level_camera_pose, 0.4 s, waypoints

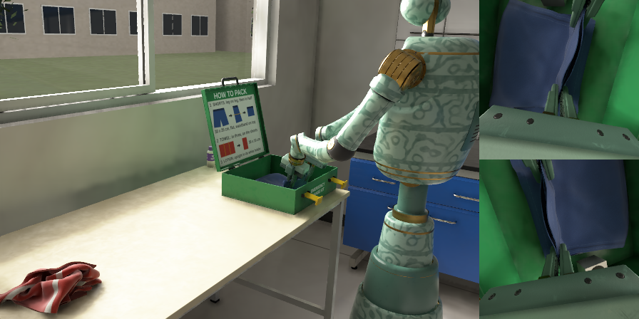R 310 620 1964, -35 94 0, -78 -29 56, 5. L 232 614 1862, -9 92 38, 78 30 -55, 6. Base. Camera 684, 1 27 96, 100 -3 0
R577655741465594500422471556005 L558654716491592538578530445006 B500500500

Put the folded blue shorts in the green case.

R578656741467594498422474556000 L558655715494593537578527444006
